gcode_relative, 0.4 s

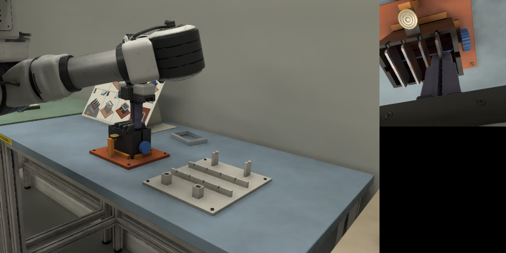R 615 -8 107, 1 -1 -100, -9 -100 1, 2. Base. Camera -67 -678 346, 79 56 -25, 58 -81 4

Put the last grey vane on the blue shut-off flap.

G91 G1 X-0.2 Y0.1 Z-8.3 A0.0 B0.1 C0.0 S13.2
